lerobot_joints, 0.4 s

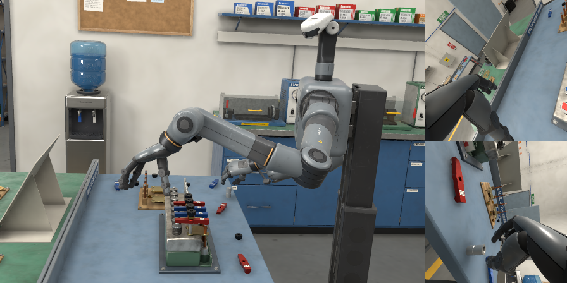R joints -40 13 -35 123 -66 -44 24, 375 -201 71, 36 -57 -74, 92 33 20, 17, tips 16 23 124, 26 70 125, 6 44 74, -13 40 67. L joints 2 66 16 101 67 -72 -14, 541 540 269, 5 16 -99, -96 26 -1, 96, tips 17 13 122, 29 -106 123, 6 -107 125, -18 -107 121. Torso joints 767. Base. Camera 222 1826 719, 11 -97 -23, -99 -13 5
{"right_j1.pos": -40.2, "right_j2.pos": 13.4, "right_j3.pos": -34.7, "right_j4.pos": 122.8, "right_j5.pos": -66.0, "right_j6.pos": -44.2, "right_j7.pos": 24.4, "right_grip.pos": 18, "right_thumb_x.pos": 16.5, "right_thumb_y.pos": 23.0, "right_thumb_z.pos": 123.7, "right_index_x.pos": 25.6, "right_index_y.pos": 70.1, "right_index_z.pos": 125.3, "right_middle_x.pos": 5.6, "right_middle_y.pos": 43.7, "right_middle_z.pos": 74.4, "right_ring_x.pos": -13.1, "right_ring_y.pos": 40.4, "right_ring_z.pos": 66.7, "left_j1.pos": 2.0, "left_j2.pos": 66.1, "left_j3.pos": 15.5, "left_j4.pos": 101.1, "left_j5.pos": 67.1, "left_j6.pos": -72.0, "left_j7.pos": -13.8, "left_grip.pos": 100, "left_thumb_x.pos": 16.9, "left_thumb_y.pos": 12.6, "left_thumb_z.pos": 122.0, "left_index_x.pos": 29.1, "left_index_y.pos": -106.0, "left_index_z.pos": 123.5, "left_middle_x.pos": 5.6, "left_middle_y.pos": -106.9, "left_middle_z.pos": 124.6, "left_ring_x.pos": -18.0, "left_ring_y.pos": -107.0, "left_ring_z.pos": 121.0, "t1.pos": 767.5, "forward.pos": 0.0, "left.pos": 0.0, "turn_left.pos": 0.0}

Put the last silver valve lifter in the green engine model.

{"right_j1.pos": -39.7, "right_j2.pos": 13.3, "right_j3.pos": -33.6, "right_j4.pos": 119.0, "right_j5.pos": -68.2, "right_j6.pos": -42.2, "right_j7.pos": 28.5, "right_grip.pos": 18, "right_thumb_x.pos": 16.4, "right_thumb_y.pos": 23.1, "right_thumb_z.pos": 123.6, "right_index_x.pos": 25.9, "right_index_y.pos": 70.2, "right_index_z.pos": 125.3, "right_middle_x.pos": 5.6, "right_middle_y.pos": 43.7, "right_middle_z.pos": 74.5, "right_ring_x.pos": -13.2, "right_ring_y.pos": 40.4, "right_ring_z.pos": 66.8, "left_j1.pos": 2.1, "left_j2.pos": 66.2, "left_j3.pos": 15.5, "left_j4.pos": 101.1, "left_j5.pos": 67.1, "left_j6.pos": -72.0, "left_j7.pos": -13.8, "left_grip.pos": 100, "left_thumb_x.pos": 16.8, "left_thumb_y.pos": 12.6, "left_thumb_z.pos": 122.0, "left_index_x.pos": 29.1, "left_index_y.pos": -106.0, "left_index_z.pos": 123.5, "left_middle_x.pos": 5.6, "left_middle_y.pos": -106.9, "left_middle_z.pos": 124.6, "left_ring_x.pos": -18.0, "left_ring_y.pos": -107.0, "left_ring_z.pos": 121.0, "t1.pos": 767.5, "forward.pos": 0.0, "left.pos": 0.0, "turn_left.pos": 0.0}
